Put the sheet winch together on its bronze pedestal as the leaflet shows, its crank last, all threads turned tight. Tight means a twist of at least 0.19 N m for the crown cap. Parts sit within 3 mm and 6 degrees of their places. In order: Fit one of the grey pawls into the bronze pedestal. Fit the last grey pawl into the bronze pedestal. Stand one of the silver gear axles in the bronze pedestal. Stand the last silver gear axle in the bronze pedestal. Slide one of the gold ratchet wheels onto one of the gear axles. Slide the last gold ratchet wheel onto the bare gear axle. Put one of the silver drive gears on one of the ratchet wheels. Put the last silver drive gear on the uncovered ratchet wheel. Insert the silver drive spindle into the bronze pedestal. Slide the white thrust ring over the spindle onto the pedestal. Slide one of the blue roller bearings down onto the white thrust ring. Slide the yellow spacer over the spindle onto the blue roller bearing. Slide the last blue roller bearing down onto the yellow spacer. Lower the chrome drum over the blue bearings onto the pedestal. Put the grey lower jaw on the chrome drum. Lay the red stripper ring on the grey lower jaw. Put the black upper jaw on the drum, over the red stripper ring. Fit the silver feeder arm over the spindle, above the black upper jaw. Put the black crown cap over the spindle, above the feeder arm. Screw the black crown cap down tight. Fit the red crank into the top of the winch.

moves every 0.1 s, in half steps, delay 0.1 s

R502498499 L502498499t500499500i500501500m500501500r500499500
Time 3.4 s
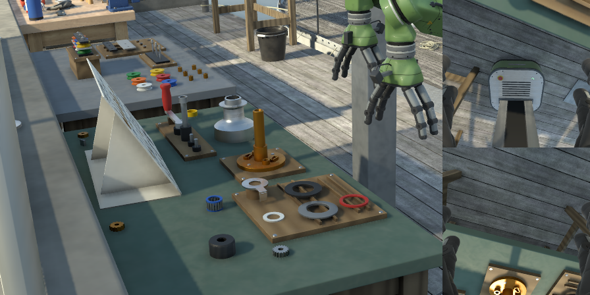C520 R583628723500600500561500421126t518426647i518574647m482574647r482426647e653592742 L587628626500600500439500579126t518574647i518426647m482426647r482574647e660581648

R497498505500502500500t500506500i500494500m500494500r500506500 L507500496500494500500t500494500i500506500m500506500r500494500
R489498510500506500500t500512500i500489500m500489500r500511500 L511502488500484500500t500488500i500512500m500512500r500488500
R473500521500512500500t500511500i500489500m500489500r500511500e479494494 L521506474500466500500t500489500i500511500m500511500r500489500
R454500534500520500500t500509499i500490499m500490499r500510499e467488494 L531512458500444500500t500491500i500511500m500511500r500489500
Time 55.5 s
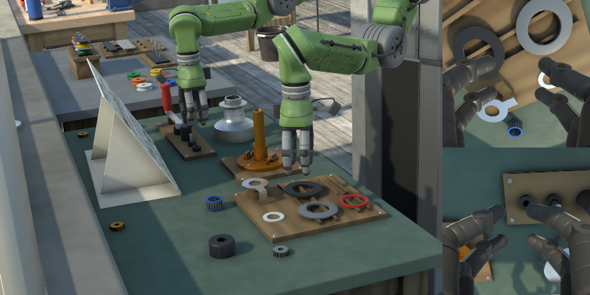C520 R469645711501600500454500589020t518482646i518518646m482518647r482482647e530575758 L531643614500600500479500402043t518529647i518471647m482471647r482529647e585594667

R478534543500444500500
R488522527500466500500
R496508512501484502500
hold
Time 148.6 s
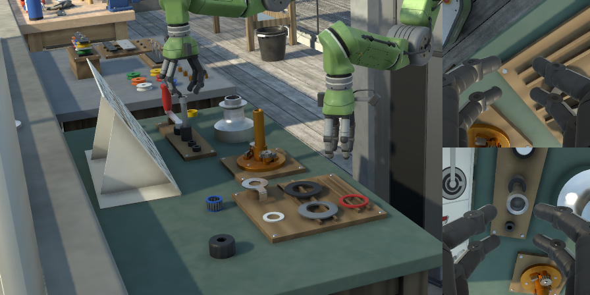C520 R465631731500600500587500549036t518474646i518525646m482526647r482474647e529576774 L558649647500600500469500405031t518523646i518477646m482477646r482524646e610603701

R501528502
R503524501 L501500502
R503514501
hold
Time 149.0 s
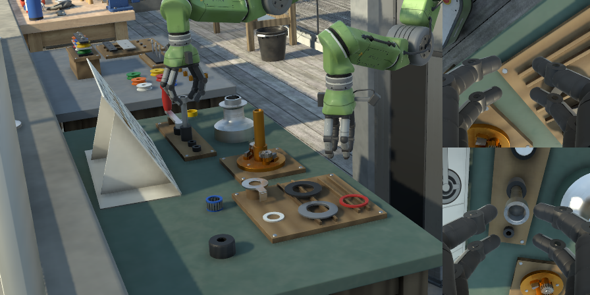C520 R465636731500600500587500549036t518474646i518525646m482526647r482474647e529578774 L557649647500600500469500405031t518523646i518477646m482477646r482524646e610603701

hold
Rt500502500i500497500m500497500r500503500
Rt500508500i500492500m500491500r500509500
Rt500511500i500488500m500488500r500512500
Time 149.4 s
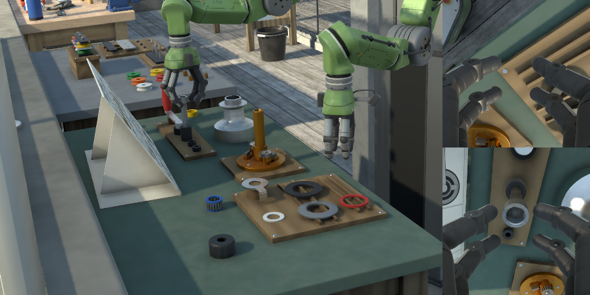C520 R465637731500600500587500549030t518477646i518523647m482523647r482477647e529578774 L557649647500600500469500405031t518523646i518477646m482477646r482524646e610603701

Rt500511500i500489500m500489500r500511500
Rt500503499i500494498m500494498r500506498
Rt500508496i500485493m500488494r500512494
Rt500515492i500475487m500481489r500519489
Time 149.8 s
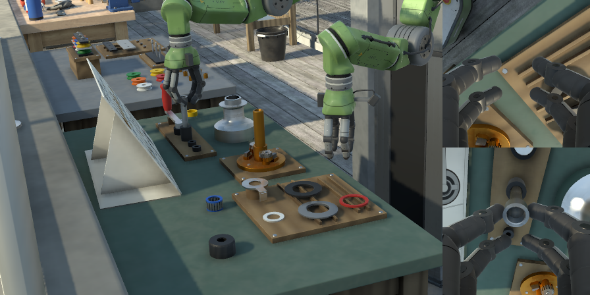C520 R465637731500600500587500549020t518481647i518517647m482510644r482489645e529578774 L557649647500600500469500405031t518523646i518477646m482477646r482524646e610603701

R501498502t500517492m500483491r500518491
Rt500519492i500475488m500486493r500515493
Ri500475489r500514494
hold
hold
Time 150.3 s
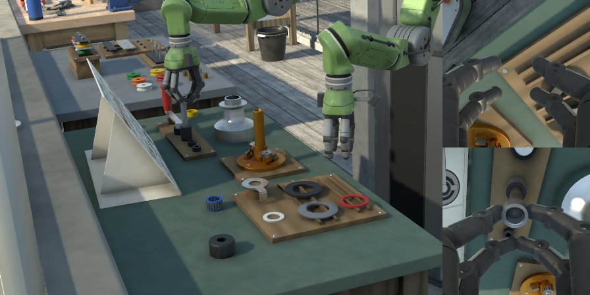C520 R465637731500600500587500549018t518482646i518516646m482506642r482495642e529578774 L557649647500600500469500405031t518523646i518477646m482477646r482524646e610603701

R503494501 L513498494500490500500
R503488501 L524498484500478500500
R503480501 L542498467500464500500
R503472501 L551498458499454498500
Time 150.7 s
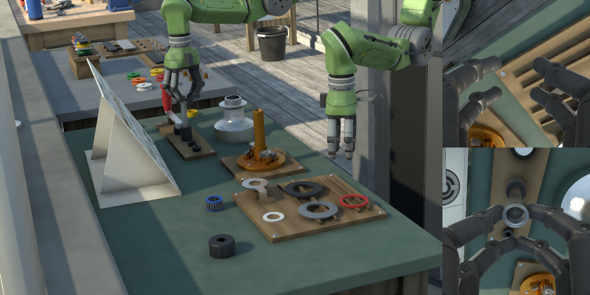C520 R465636731500600500587500549018t518483646i518517646m482506642r482495642e529578774 L560649645500600500479500402031t518523646i518477646m482477646r482524646e612603700

R503462501 L549498463499458498500
R502456499 L534498476500470500500
R502454499 L517498488500484500500
R506454498
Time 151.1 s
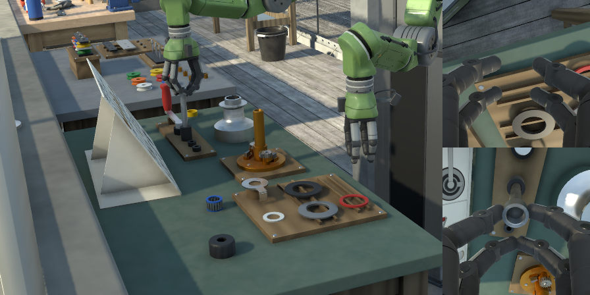C520 R465628731500600500587500549018t518483646i518517646m482506642r482495642e529575774 L569649637500600501505501400031t518523646i518477646m482477646r482524646e613603698

R515454487
R527456474500496500500
R545456456500494500500
R559454443500492500500
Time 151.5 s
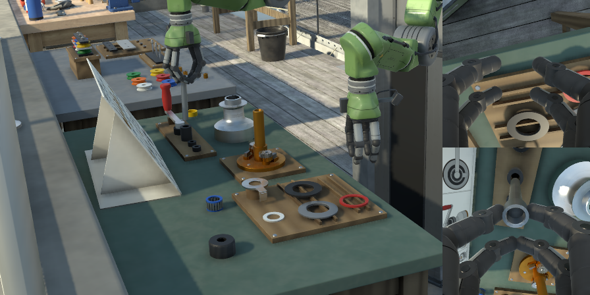C520 R468619727500600500586501551018t518483646i518517646m482506642r482495642e531571771 L569649637500600500506500400031t518523646i518477646m482477646r482524646e613603698

R571454433501492497500
R573456428501492497500
R573456426500490500500
R573456428498490501500
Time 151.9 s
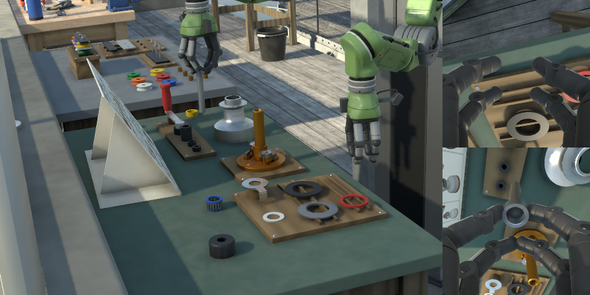C520 R482611712500600500583500556018t518483646i518517646m482506642r482495642e536566764 L569649637500600500506500400031t518523646i518477646m482477646r482524646e613603698

R575456427500490500500
R575458427499490498500
R573464428499490498500
R573472428500492500500
